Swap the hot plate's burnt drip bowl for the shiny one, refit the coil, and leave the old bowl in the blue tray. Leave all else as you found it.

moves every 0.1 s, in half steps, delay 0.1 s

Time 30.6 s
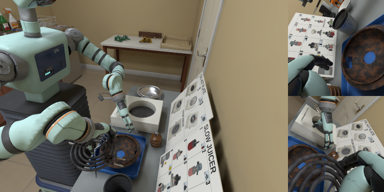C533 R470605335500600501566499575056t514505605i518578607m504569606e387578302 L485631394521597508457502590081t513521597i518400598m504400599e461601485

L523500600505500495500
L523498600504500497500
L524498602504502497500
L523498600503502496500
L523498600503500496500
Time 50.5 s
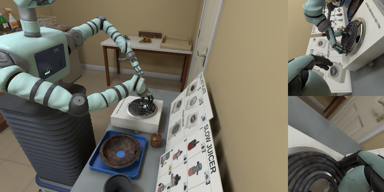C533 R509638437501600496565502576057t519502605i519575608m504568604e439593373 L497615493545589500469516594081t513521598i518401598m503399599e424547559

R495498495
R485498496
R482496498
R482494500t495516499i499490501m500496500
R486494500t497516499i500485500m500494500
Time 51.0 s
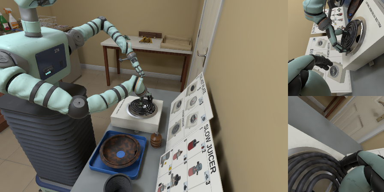C533 R507639437502600496566502575056t513506605i517579606m503569604e438595370 L498615492545589500469516594081t513521598i518401598m503399599e424547559

hold
hold
Ri501489500m501494499
R492496499t501512499i501493500m500496499
R496496499t500504500i500498500m500499500
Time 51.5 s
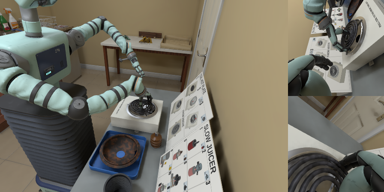C533 R507639437501600495567503575053t511506605i517575606m503568605e438595370 L498615492545589500469516594081t513521598i518401598m503399599e424547559

R500494498t500499500i500501500m500501500
R500494498t500499500i500501500m500502500
Rt500498500i500502501m500502500
Rt499498500i500502501m500503500
Rt500494500i500506500m500508500
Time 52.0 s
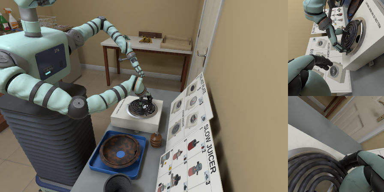C533 R507639437501600495566503575060t512502604i517579606m503571605e438595371 L497615492545589500469516594081t513521598i518401598m503399599e424547559

Rt500493500i500508499m500513501
Rt501496500i501508498m501510501
Ri501507497m501504500
hold
Ri501507497
hold
Ri501508497
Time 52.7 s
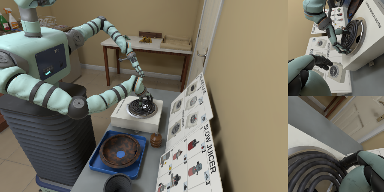C533 R507639437501600495566503575073t512497605i518585606m503581605e439595370 L497615492545589500469516594081t513521598i518401598m503399599e424547559

R498492500i501509496
R500484500
R500474502i500510496
R501466504i500511496
R500458502i500504498
R497450496i500496501
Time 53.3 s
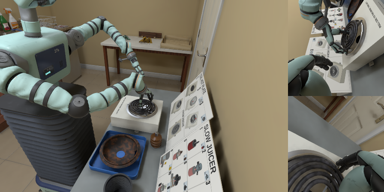C533 R507633437501600495566503575077t512497605i518592603m504581605e440592370 L498615492545589500469516594081t513521598i518401598m503399599e424547559

R488448483501502496500i500492503
R478452471503502492500i500492502 L496496497
R463460450506504485500i500493501
R451468432508506481500
R445472421507506479500
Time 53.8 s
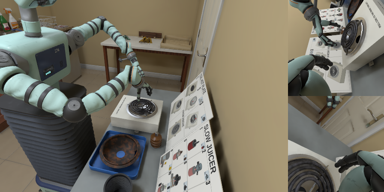C533 R502621429511599498568494573072t512497605i518582605m504581605e436594354 L497615492545589500469516594081t513521598i518401598m503399599e424547559

R443472419507506477500e442536411
R443472417507508477500
R443472419507508477500
R445472423507506477500
R448476428505506479500
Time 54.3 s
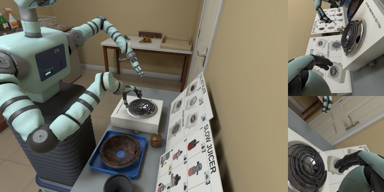C533 R487613408533594504569473567072t512497604i518581605m504581605e417602330 L497615492545589500469516594081t513521598i518401598m503399599e424547559

R460482445504506485500
R477488465503504492500
R490494483501500496500
R495498495500500498500
hold
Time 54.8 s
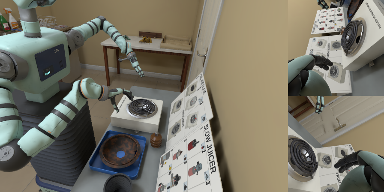C533 R481610397543590506567464564072t512497604i518581605m504581605e407603322 L497615492545589500469516594081t513521598i518401598m503399599e424547559

hold
hold
hold
hold
hold
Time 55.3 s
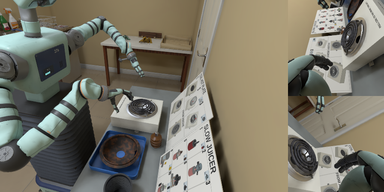C533 R481610397543590505567464564072t512497604i518581605m504581605e407603323 L497615492545589500469516594081t513521598i518401598m503399599e424547559

hold
hold
hold
hold
hold
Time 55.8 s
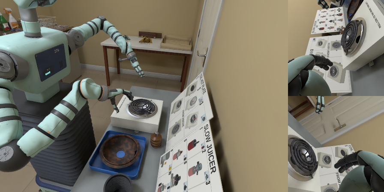C533 R481610397543590505567464564072t512497604i518581605m504581605e407603323 L497615492545589500469516594081t513521598i518401598m503399599e424547559

done
